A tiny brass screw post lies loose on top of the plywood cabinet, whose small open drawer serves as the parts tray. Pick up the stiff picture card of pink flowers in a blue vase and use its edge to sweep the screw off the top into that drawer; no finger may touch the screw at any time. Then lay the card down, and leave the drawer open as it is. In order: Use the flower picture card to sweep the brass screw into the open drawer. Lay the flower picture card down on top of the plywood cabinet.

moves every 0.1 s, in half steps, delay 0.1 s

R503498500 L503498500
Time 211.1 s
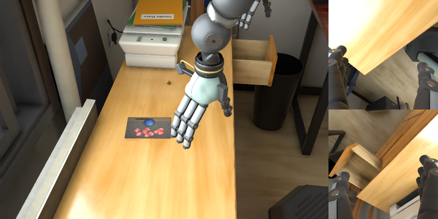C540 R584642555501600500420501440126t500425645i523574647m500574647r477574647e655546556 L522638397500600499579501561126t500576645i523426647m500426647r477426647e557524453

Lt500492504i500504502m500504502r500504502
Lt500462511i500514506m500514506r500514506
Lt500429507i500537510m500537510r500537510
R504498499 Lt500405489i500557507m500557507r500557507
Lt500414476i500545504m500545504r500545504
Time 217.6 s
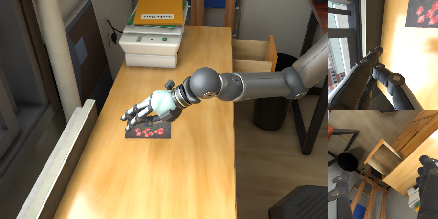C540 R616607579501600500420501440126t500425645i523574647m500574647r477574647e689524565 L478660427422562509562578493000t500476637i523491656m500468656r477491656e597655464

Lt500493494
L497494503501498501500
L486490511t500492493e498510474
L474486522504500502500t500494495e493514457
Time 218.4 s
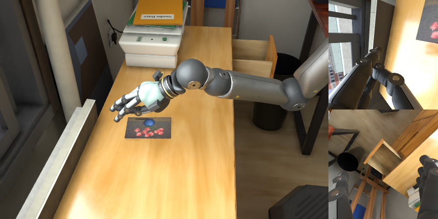C540 R616607579501600500420501440126t500425645i523574647m500574647r477574647e689524565 L468658435422562510562578497000t500475636i523491656m500467656r477491656e594658454

L475526567503498494500t500492493e483506423
L485544566500498492500t500494494e485504423
L497558558497496491500t500492493m500511499e487500427
L506568547496494490500m500512499e488496432
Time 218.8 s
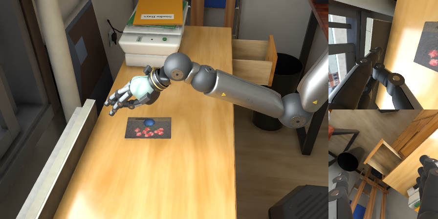C540 R616607579501600500420501440126t500425645i523574647m500574647r477574647e689524565 L463665450426566508567575499000t500476636i523491656m500467657r477491656e591659436

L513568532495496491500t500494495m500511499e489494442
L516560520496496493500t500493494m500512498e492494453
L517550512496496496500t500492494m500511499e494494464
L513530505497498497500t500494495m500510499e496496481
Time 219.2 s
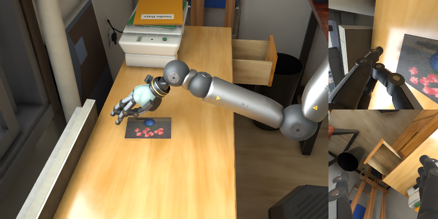C540 R616607579501600500420501440126t500425645i523574647m500574647r477574647e689524565 L466681456430571502571570499000t500476636i523491656m500468656r477491656e589658423

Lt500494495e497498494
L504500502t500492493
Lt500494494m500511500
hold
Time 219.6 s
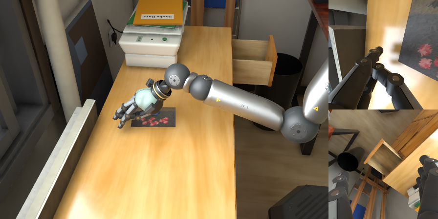C540 R616607579501600500420501440126t500425645i523574647m500574647r477574647e689524565 L467684456431572501572570499000t500475636i523491656m500467656r477491656e589658420

Lm500511500
Lm500513499
L505498511m500511499
L512500530t500493494m500512499
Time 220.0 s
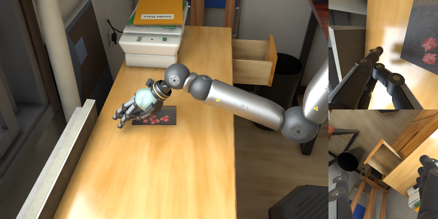C540 R616607579501600500420501440126t500425645i523574647m500574647r477574647e689524565 L467684457431572501572569499000t500476636i523491656m500467656r477491656e589658420

L517500550t500492494m500511499
L522502567t500493494m500510499
L520516556
L512530530t500493494
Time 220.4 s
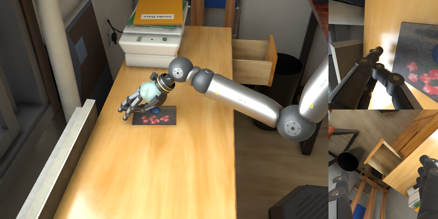C540 R616607579501600500420501440126t500425645i523574647m500574647r477574647e689524565 L470685468430572501572570499000t500475636i523491656m500467656r477491656e587657420

L507532513500502500500t500494495
L504524504t500493495m500511499
L504516499t500491492
Lt500493494r500502499
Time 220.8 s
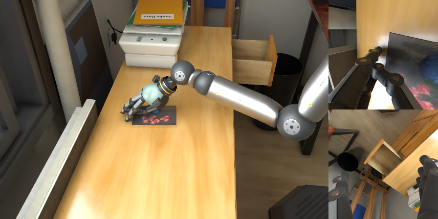C540 R616607579501600500420501440126t500425645i523574647m500574647r477574647e689524565 L471690471430571502571570499000t500475636i523489656m500467656r477488656e587657421

Li500503499r500504499
Li500504499r500505499
Li500505499
L510510499i500505499r500506499
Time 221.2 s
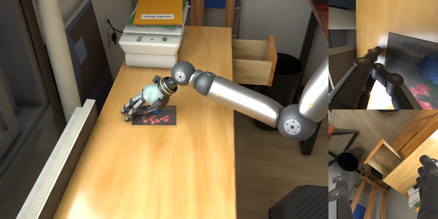C540 R616607579501600500420500440126t500425645i523574647m500574647r477574647e689524565 L471690471430571502571570499000t500475636i523488656m500467656r477487656e587657421

L523506498t500494495i500506499r500507498
L541504497i500507498r500509498
L564504498
L584504496i500508498r500511497
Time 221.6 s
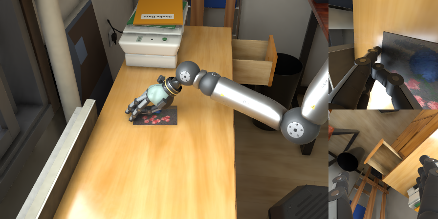C540 R616607579501600500420501440126t500425645i523574647m500574647r477574647e689524565 L476690471430571502571570498000t500475636i523487656m500467656r477486656e589658419

L596502494500502497500t500494494i500509498r500512497
L602502495i500509498r500512497
L606504496499502499500i500508498m500511500
L603504496499502499500r500510497
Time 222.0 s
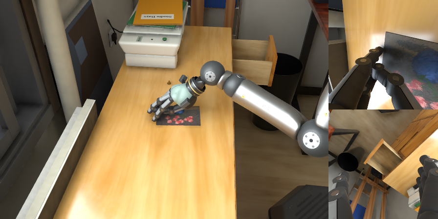C540 R616607579501600500420501440126t500425645i523574647m500574647r477574647e689524565 L496689470430571503571570498000t500475636i523491655m500467656r477490656e597658407

L603504496
L605504498500502497500m500514498
L600500499t500493494m500512499
L542452510520482503500t500494495m500511499
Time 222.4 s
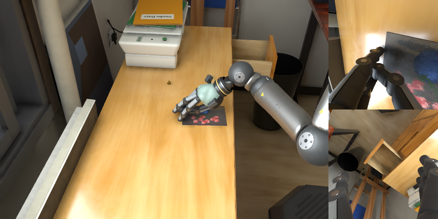C540 R616607579501600500420501440126t500425645i523574647m500574647r477574647e689524565 L518689470429571504571571497000t500475636i523492655m500467656r477491655e590649392

L473404512542462510500i500504499r500508498
Re497496497 L480422538532478508500t500492494i500498501r500499501e479484530
Re500504492 L540498545496514501500t500494495i500495501r500494502e521522522
Re499510490 L605596478459532489500t500493493r500493502
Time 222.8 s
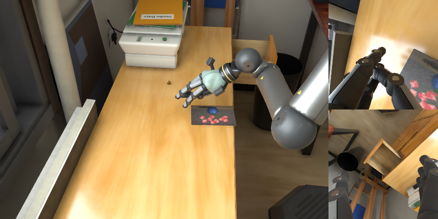C540 R615607579501600500420501440126t500425645i523574647m500574647r477574647e688522566 L518677476426566509567572518000t500475636i523495655m500467656r477497654e575639395

R506496497501500501500 L592596443462520489500t500495495m500511500e701618512
L560560438473508492500t500495495i500498501e627558498
L518514478492502497500r500503499
Lm500512499r500507499e496500504
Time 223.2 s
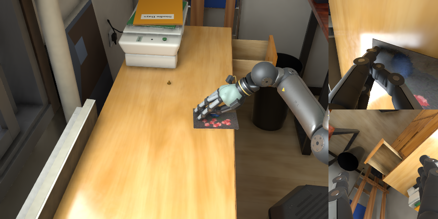C540 R617606579500600500420500440126t500425645i523574647m500574647r477574647e689523565 L533690470430571506571570496000t500475636i523485657m500467656r477483657e602656398

L497508500t500493494i500508498m500511499r500508498
R500500500 Lr500509498e497502503
R501498499 Lt500494495i500508498r500510498e493500501
Li500508498r500511498e510504505
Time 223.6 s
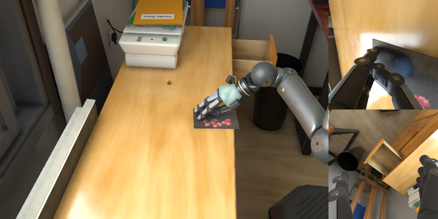C540 R616607579501600500420501440126t500425645i523574647m500574647r477574647e689523565 L532690470430571506571570496000t500475636i523486657m500467656r477484657e602656398

L499508499t500492494i500510498m500511499r500512497
Li500510497r500513497
L502508496t500493495i500511497r500514496
L507506493499500499500i500511497m500511498
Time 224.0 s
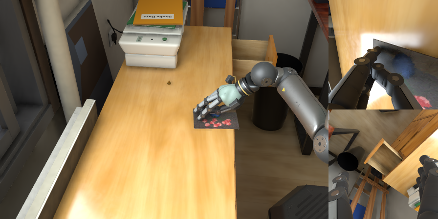C540 R616607579501600500420501440126t500425645i523574647m500574647r477574647e689523565 L532690470430571506571570496000t500475636i523487656m500467656r477485657e604657399

L513504488r500514496
L516504485500502500500r500513497
L519504482t500494495i500511497m500512499r500513497
L522504479500502500500i500511497m500512500r500514497
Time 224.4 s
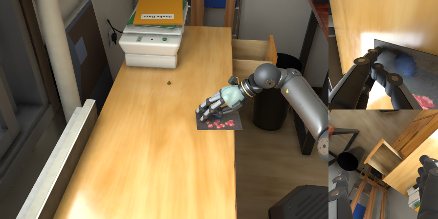C540 R616607579501600500420501440126t500425645i523574647m500574647r477574647e689523565 L534689468429570506570571495000t500474636i523489656m500466655r477488656e606656396

L523504478501502501500t500495495i500511497r500515496
L526504475500504503500t500495494i500511497
L526504475500504503500r500514496
L523504478501502501500t500494495i500509498
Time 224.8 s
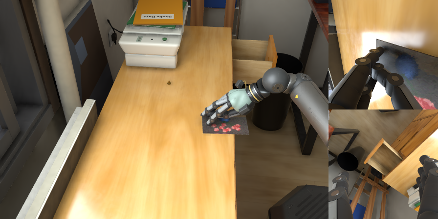C540 R616607579501600500420501440126t500425645i523574647m500574647r477574647e689523565 L539689463427568508568573493000t500474636i523492655m500466656r477491655e609653389

L516506485t500494495i500507498
hold
Lt500491492i500505499r500511496
Lt500493494
L501498499500500500500t500494495i500505499r500510497
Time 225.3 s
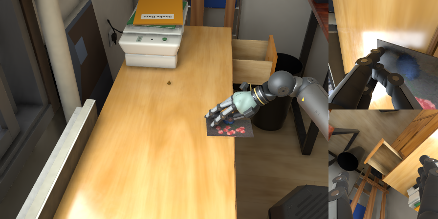C540 R616607579501600500420501440126t500425645i523574647m500574647r477574647e689523565 L541689461427567509567574493000t500474636i523494655m500466656r477492655e610651384

L506490495m500512499e517504503
L513480490501502499500i500500499e538506503
L535480476501506501500i500500499r500505498e566486471
L559488455501510504500t500494495i500495501r500496501e549446424
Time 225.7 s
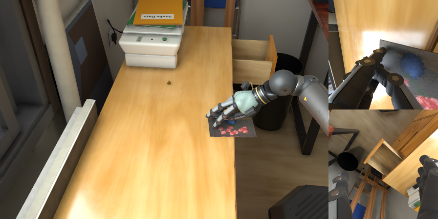C540 R616607579501600500420501440126t500425645i523574647m500574647r477574647e689523565 L542687460427568509567574493000t500474636i523497654m500467656r477500653e615651384

L580496439504512507500i500494502m500511498r500491503e520406390
L588500431505514509500m500511499r500490503e505384386
L584500435504514507500e501390411
L574500444501514507500m500512500
